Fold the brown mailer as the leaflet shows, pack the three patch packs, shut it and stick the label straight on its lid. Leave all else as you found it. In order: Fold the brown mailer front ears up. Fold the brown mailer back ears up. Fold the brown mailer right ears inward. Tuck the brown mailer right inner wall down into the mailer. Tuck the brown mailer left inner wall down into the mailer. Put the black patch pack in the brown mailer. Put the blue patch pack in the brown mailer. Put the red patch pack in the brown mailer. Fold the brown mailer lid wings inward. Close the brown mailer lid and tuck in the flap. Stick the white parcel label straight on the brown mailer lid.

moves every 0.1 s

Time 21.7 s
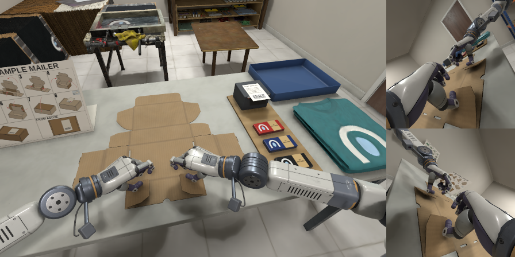C545 R491628329442579519425439524021t517521607i517571607m506544574r490540565l478539559e615599287 L466628324548579537437561452021t517479606i517429607m506456574r490460566l479461559e372594237 E488546

R509476503497498489500t500495500i500502500 L490476500493503509500t500505500i500498500
R511470503496497486500l501500501 L488470498491504512500t499503500
R516469507495496484500t499500499i499502500 L483469501491504514500t499501500i499498500
R522473513495494483500t499502499 L475474505490505515500t499498500
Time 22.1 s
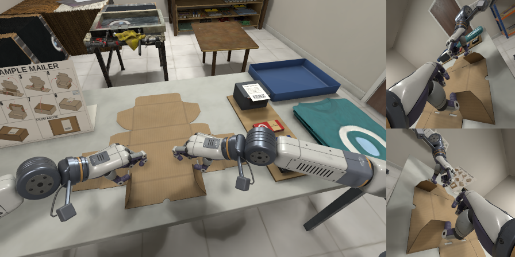C545 R497617331458590512413457523025t517518606i517573607m506544574r490540566l479539560e616589294 L460617324536590525425543450025t516482607i517427607m506456574r490460566l479461560e367581243 E488546

R529483520496493483500i499502500 L466483510491507515500t500499500i500498500
R535497528497491485500t500501500 L457496515492508513500
R539506533497491487500t500499500i500502500 L452506518493509511500t500501500i500498500
R541511533498491489500 L450512518494509510500
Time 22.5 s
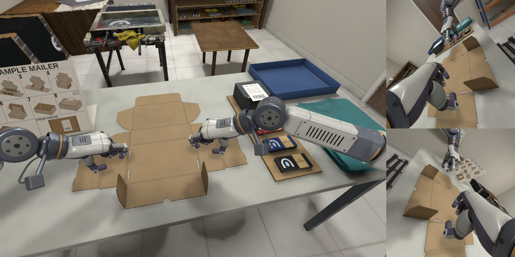C545 R512616341476597504404476514025t516519606i516575607m506544574r490540566l479539560e618579298 L442616329521597511414524455025t516481606i517425607m506456574r490460566l479461560e366576246 E488546

R542515531498492491500 L450516515495508509500
R543520527499493492500 L451520511496507507500
R542523523499495493500 L453522508497505506500
R542525521500495494500e504498496 L453525506498505505500e500500501
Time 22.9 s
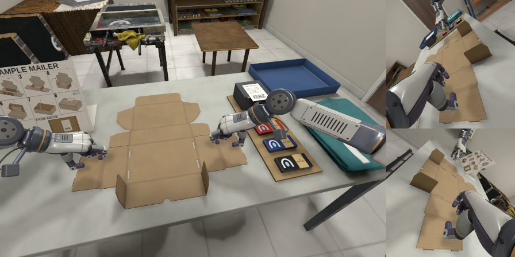C545 R530624352486599500401486506026t516519606i516575607m506544574r490540566l479539560e619578297 L422624333513599505408514462026t516481606i517425607m506456574r490460566l479461560e367576248 E488546

R538523518500496496500 L458524504499504504500
R533520515500497497500 L464520503499503504500
R524515510500498497500 L474515502499502503500
R515511506500498498500 L483510502
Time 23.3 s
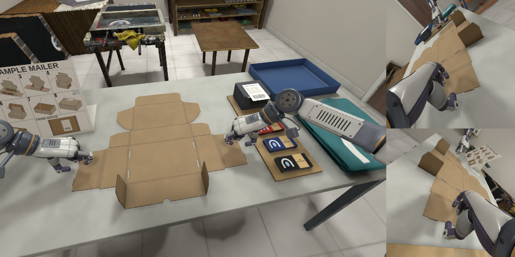C545 R542632357490600500400490501026t516519606i516575607m506544574r490540566l479539560e620578296 L409632334509600503406510466026t516481606i517425607m506456574r490460566l479461560e367577249 E488546

R508506504 L491506501500501501500
hold
hold
hold
R499507501 L501506500
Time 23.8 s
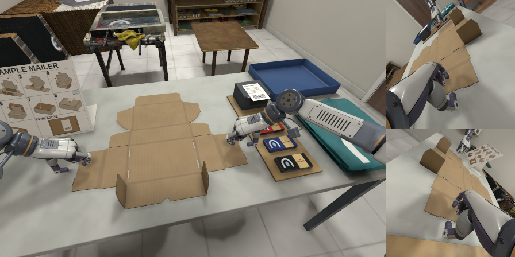C545 R543633358491600500400491501026t516519606i516575607m506544574r490540566l479539560e620578296 L407633335508600503406509467026t516481606i517425607m506456574r490460566l479461560e367577249 E488546

R499513502500499499500 L502513499500499500500
R498516501 L503516499
R496511500 L504512500
R493507498 L507507501
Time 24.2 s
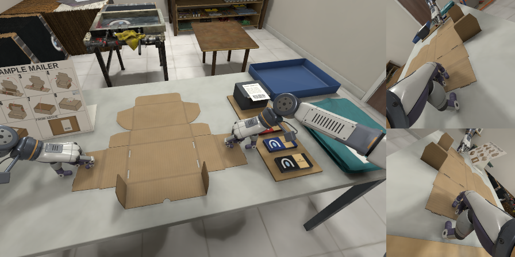C545 R543638358491600500400491500026t516519606i516575607m506544574r490540566l479539560e618581297 L408638334509600503406509466026t516481606i517425607m506456574r490460566l479461560e368579249 E488546

R491503498 L509502501
R490501498 L510501502
R491499499t501500500 L509500502
R494495500 L506496502
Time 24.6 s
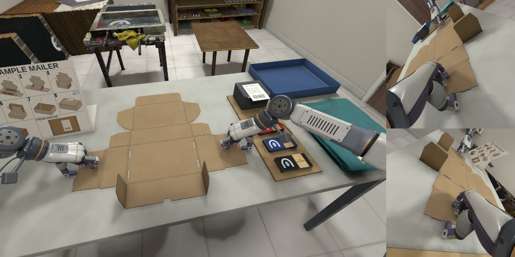C545 R539638358492600500400492500026t516518606i516575607m506544574r490540566l479539560e617582298 L411638335508600503407509466027t516482607i517425607m506456574r490460566l479461560e369580250 E488546

R496491500t501501500 L504492501
R496486499 L504486501
R495483498 L506483501t501497498
R492480498t501503499 L509480501
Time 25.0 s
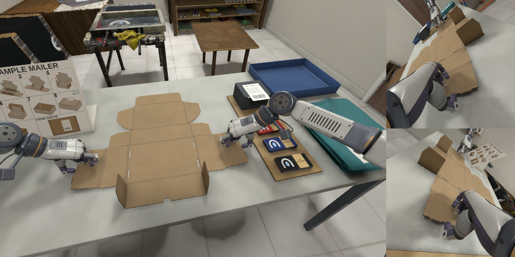C545 R539634358492600500400492500028t516517607i516575607m506544574r490540566l479539560e618580298 L412634335508600503406509466028t516484608i517425607m506456574r490460566l479461560e368578250 E488546

R488479498t501504498 L512479502t501496498
R485479497e498492506 L514479502
R483480497500500501500 L517481503t501495498
R482485496t501505498 L517485503
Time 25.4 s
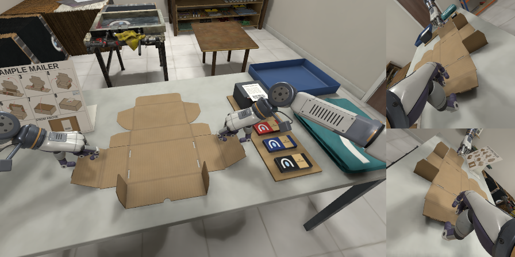C545 R534625357492600500400492500027t517518607i516575607m506544574r490540566l479539560e617577301 L416625336508600503406509466027t516482607i517425607m506456574r490460566l479461560e368576251 E488546

R483490497 L517490503
R485494497 L515493503t502497499e501496507
R487496498 L513495503
R493496500 L506495502
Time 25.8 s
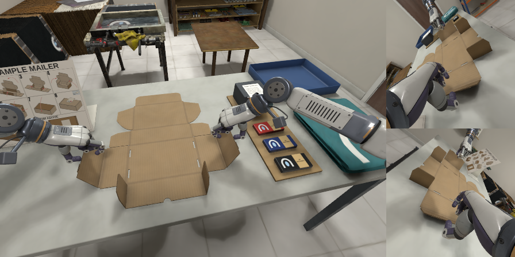C545 R529621356491600500400491500024t517520605i516575607m506544574r490540566l479539560e615577303 L421621337508600503406509466024t517480605i517425607m506456574r490460566l479461560e368574254 E488546

R500494503t500501500 L499494503t501499500
R503492513500502500500t499499501 L492492511500499500500t499501501
R502492523500503500500t499498501 L491493521500497500500t499502501
R493500536500505500500 L495500536500495500500t499502501
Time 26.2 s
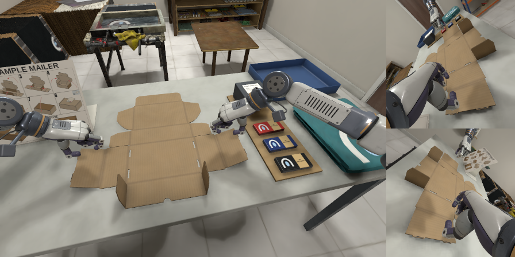C545 R529618361491600500400491502024t517520606i516575607m506544574r490540566l479539560e614577305 L420618341508600503407509464024t517480606i517425607m506456574r490460566l479461560e369574257 E488546

R484509545500507500500 L500509547500493500500
R478518548500508500500e465507526 L504518552500492500500t499501500
R478523543500508500500 L505522549500492500500
R481525532501507500500 L507525538500494500500
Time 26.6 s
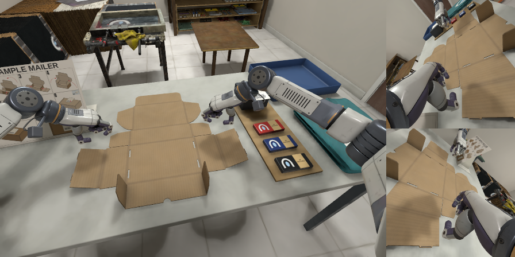C545 R523623376491600500401491510025t517519606i516575607m506544574r490540566l479539560e601580314 L420623358508600503411509456025t516481606i517425607m506456574r490460566l479461560e379578271 E488546

R484525521501505500500 L508525526501495501500
R489520512501503500500 L506521515501496501500e511505511
R493514507501502500500 L504514509
R496507503
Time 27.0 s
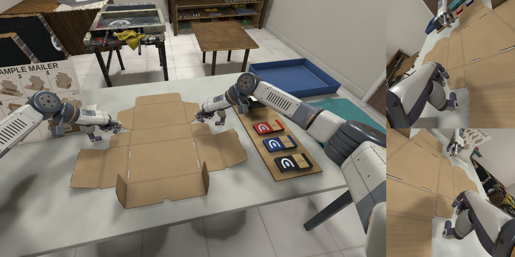C545 R517632384491600501402491517025t517519606i516575607m506544574r490540566l479539560e593583317 L423632368508600504414509450026t516481606i517425607m506456574r490460566l479461560e384580277 E488546

hold
L500500500
hold
hold
R500507501 L501507500
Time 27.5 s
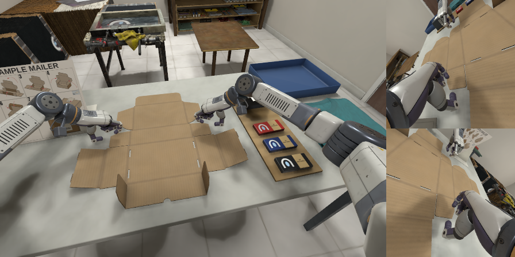C545 R517633385491600502402491517025t517519606i516575607m506544574r490540566l479539560e593584317 L423633368508600504414509450026t516481606i517425607m506456574r490460566l479461560e385581277 E488546

R500513501 L502513501
R498515500 L503515501
R497511500 L503511502
R494507499 L506507501
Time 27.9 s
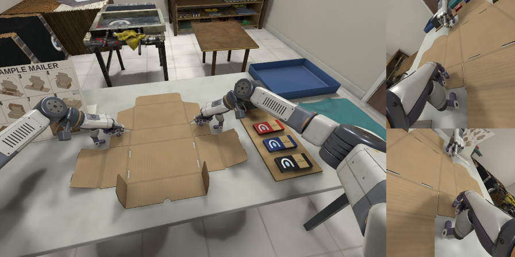C545 R516638385491600502402491517025t517519606i516575607m506544574r490540566l479539560e591586317 L424638369508600504414509450026t516481606i517425607m506456574r490460566l479461560e386583278 E488546

R491503498 L509503501
R490500498 L510500501
R491499498t500499500 L509499501
R495496499 L505496501
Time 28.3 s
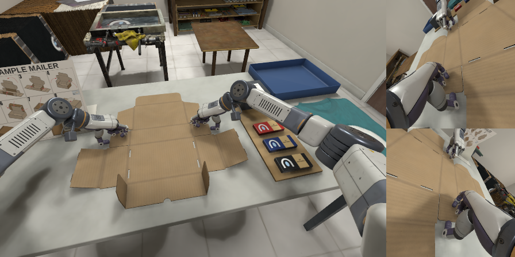C545 R513638384491600502402491517026t516519606i516575607m506544574r490540566l479539560e590586318 L427638369507600504414509450026t516482606i517425607m506456574r490460566l479461560e387583279 E488546

R497491499 L503491501
R496487499 L503486501t501499500
R495483499 L505483501
R492481499t502502499 L508481501
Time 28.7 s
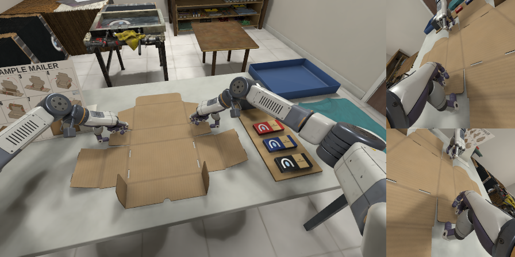C545 R512634384491600502402491517027t516517607i516575607m506544574r490540566l479539560e590585318 L428634369507600504414508450027t515483607i517425607m506456574r490460566l479461560e387582279 E488546

R490479498 L510479502t502498499
R487480498t502503499 L513479502
R484481497e496490506 L516481503t502497498
R482483497 L518484503t502497499e502490507
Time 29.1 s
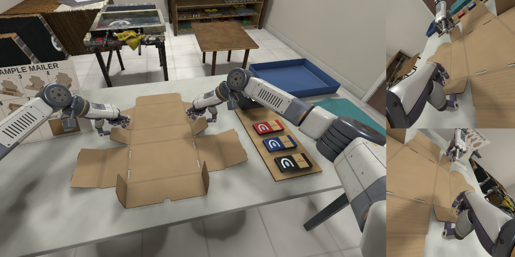C545 R508626384491600502402491517026t517518606i516575607m506544574r490540566l479539560e589581320 L432626370507600505414509450027t516482606i517425607m506456574r490460566l479461560e386579280 E488546

R481487496 L518487503500500499500
R481493496500500503500 L519493503501500497500t502498500
R481498496501500506500 L519498504503500495500
R479503496501500510500 L521503503505500491500t501499500
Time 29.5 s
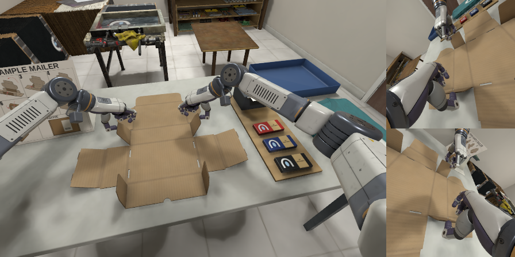C545 R501621383488599503402488517025t517520606i516575607m506544574r490540566l479539560e587581322 L439621372511599507414512451025t517480606i517425607m506456574r490460566l479461560e388577283 E488546

R476506496502501514500t500500501 L523506504506499488500t500500501
R476511496502502516500t500501500i500497499m500500499r500500499l500500499 L524511505507498486500t500499501i500503500m500500499r500500499l500500499
R477514497503504517500t500504500i501493498m500500497r500500497l500500497 L523514505508497485500t501497500i501507498m500500497r500500497l501500497
R480517497503505517500t500509499i502486496 L520517504509495484500t500494499i502512496
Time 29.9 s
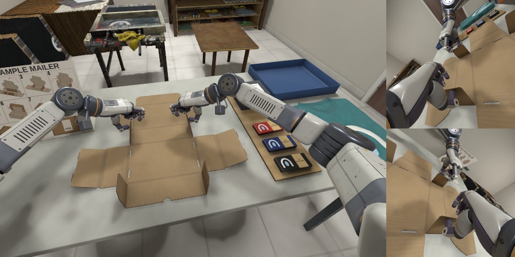C545 R491622381469595506407468519020t517523605i517572606m506544573r490540565l479539559e586588319 L449622373527595516419531451020t517477605i517428607m506456573r490460565l479461559e389585280 E488546

R482511497504505518500t501509498i502490497m500500497r500500497 L518510503510495484500i501508497m500500497r500500497l501499497
R485511494504505517500t501506499i501495499m500500497r500500497l500500498 L516511500510495485500t500496500i500503500m500500497r500500497l501500497
R488513496504505516500t500493503i499507504m500500502r500500502l500500502 L513513500509495487500t500505502i499495503m500500502r500500502l500500502
R492515499504505513500t499491503m500499503r500500502l500500502 L509515502508494489500t500507502m500500502r500500502l500500503
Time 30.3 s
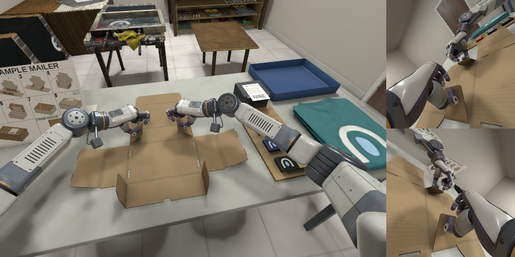C545 R484626379448585514418447522008t517530604i518564605m506544570r490540562l479539556e585600312 L456626375544585530431553451011t517471605i518434606m506456570r491460562l479461556e392597274 E488546

R494514500503505511500t500490503m500500504 L506513502507495491500t500508503i499496502m500500504
R496509499503503508500t500493501r500500502l500500502 L504510501505497494500r500500502
R497507499502501506500t500495501 L502507500504499496500l500500501
R499504500t500497501 L501504500502500497500
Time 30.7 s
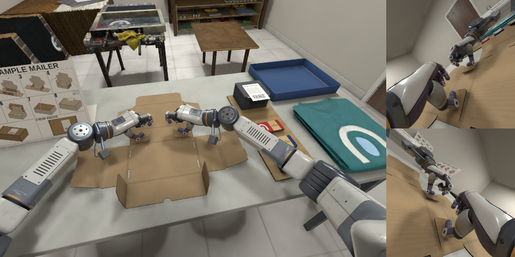C545 R482630380439577520427436523021t517521607i517570608m506544574r490540566l479539559e583608306 L458630375550577539439563453020t517478607i517430608m506456574r491460566l479461559e395605270 E488546

R499504500500500501500t500499501
Rt501500500
Rt501501500 Lt501500500
hold
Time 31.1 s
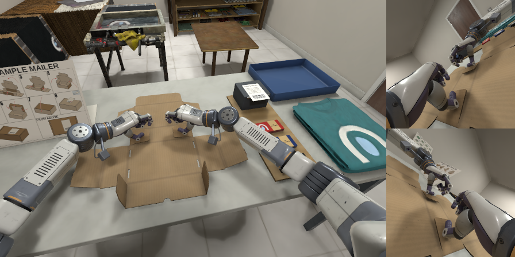C545 R482630380439577520427436524021t516521607i517570608m506544574r490540566l479539560e583608306 L458630375551577539439564453020t516478607i517430608m506456574r491460566l479461559e396606270 E488546

R500502500t501501500 L500502501500500500500t501500499e497497500
R501499501499499498500t501501499e504493504 L499499501499500501500t501500499e494493502
R502493501498499496500e508485510 L497493500497501504500i500499500e491487504
R505484502498498493500 L494484500495502506500e488480507
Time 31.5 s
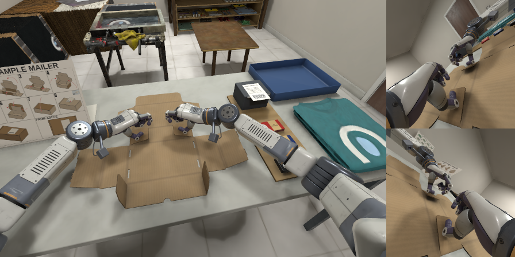C545 R483628379442580518424439524020t517522606i517570608m506544574r490540566l479539560e585605307 L457628375548580537437561452020t517478606i517430608m506456574r491460566l479461559e394603270 E488546

R509476502497497490500t500499500i500502500 L491475499494503509500t500502500i500498500e483469511
R511469502497497487500i499502500 L489469499492503511500t500501500
R513469497497496485500t499499500 L490468496490503513500t499503500i499496500
R515472488498495484500 L495473492489502514500
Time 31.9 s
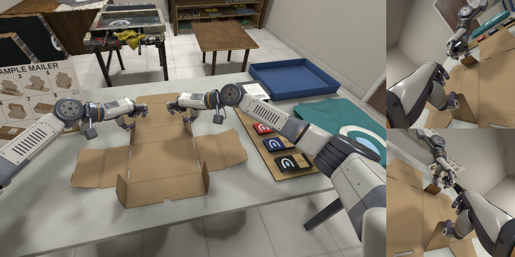C545 R488617379457589512413455522021t517521606i517572608m506544574r490540566l479539560e590592314 L453617373536590525427544448023t517480606i516427608m506456574r491460566l479461559e387589275 E488546

R517478476499493485500t499500500 L502483486490501513500t499504501i499495500
R518485464501492486500 L511495481492499510500
R518492456502491488500t500502500i500498499 L517505478494498508500t499505503i499495503
R517496452503491490500t501504499i501495498m500500498r500500498l500500498 L520509478495498507500
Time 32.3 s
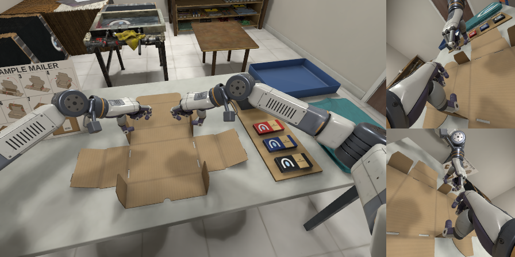C545 R496612364473596511405472511020t516522606i517571607m506544574r490540566l479539560e598583315 L457616366523596516422528444031t516484608i516421609m506456574r491460566l479461559e384580277 E488546

R517498450503490490500t500502499i500498499m500499500r499500500l501500500e526486488 L521510478495498507500t499505505i499495506
R517499449503490490500t501506499i501495499m500500498r500500498l500500498 L521510478494498507500
R517498451503491490500t500499500i500499500m500500501r500500501l500500501 L520509478494498507500t500505507i500495507e501491505
R517499450503491491500t501504499i501495499m500500499r500500499l500500499 L520510478494498507500t500503505
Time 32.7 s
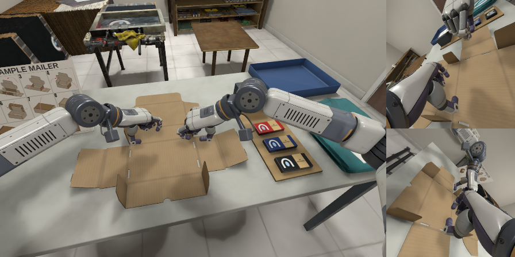C545 R503611344485598513401485498014t517526606i517567606m506543573r490540565l478539559e608577310 L465620356512599509422515440039t515490615i515415617m506456574r491460566l479461559e384577278 E488546

R517499451503491491500t500499501i500500501m500500501r500500501l500500501 L520509478495498507500t500504507i500495508
R516500453503491491500t500503500i500497500m500500499r500500499l501500499 L520510478495498507500t500504506i500497505
R514501458503492492500t500499501i500501501m500500501r500500501l500500501 L518508481496498506500t500504506i500497506
R511504465502493493500i500502501 L515508484496498505500t501503504
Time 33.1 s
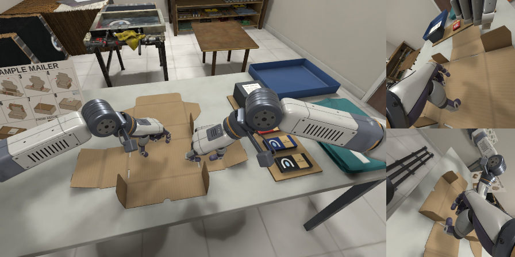C545 R510611326494598517401497486012t517527606i518566607m506543573r490540565l479539559e614574305 L472624348503600503423505437047t515495622i515410624m506456574r491460566l479461559e386576281 E488546

R508508476501495495500 L511505488497499504500t500502503i500499502
R504511489 L507504492498499503500t500502501
R501509498 L503502496
L501501499499500500500
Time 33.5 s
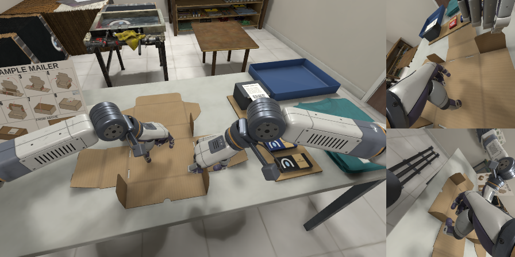C545 R511615321497598517402500482014t517526606i518568608m506543574r490540566l478539559e616574303 L474625345500600501423500436049t515497624i515410625m506456574r491460566l479461559e388576283 E488546

R499501500
L500500500
hold
R500501500t500502500i500499500 L500502500
R499507500t500504499i500496499l501500499 L500509499
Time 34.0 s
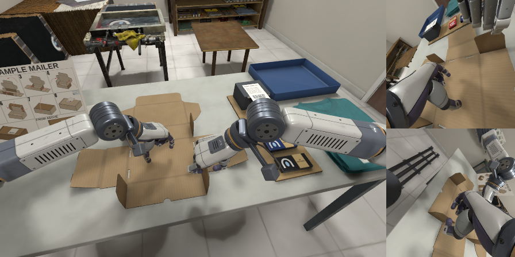C545 R511615321497599517402500482014t517526606i518568608m506543574r490540566l478539559e615575303 L475625345500600500423500436049t515497624i515410625m506456574r491460566l479461559e388576283 E488546

R499514499t500504500i500495500l501500500 L499518499
R499517499t500504500 L499521499
R500517500t500501500i500498500 L499519500
R500514500t501508497i502492496m500500498r500501498l500500498 L500515500
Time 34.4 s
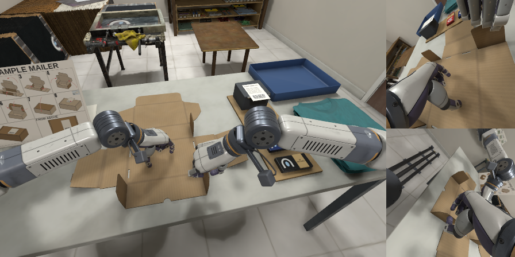C545 R511621321497599517402500482007t517531606i518563608m506543574r490540566l479539559e615577302 L474632344500600500423500436049t515497624i515410625m506456574r491460566l479461559e388580282 E488546

R500510500t500502500i500495500m500500501r500500501l500499500 L500512500
R500505500t500502501i500496501r500500501l500500501 L500511500
Rt500500502i500498502 L499514500e501502500
Rt500502501i500496501 L499517500t500499501i501498500
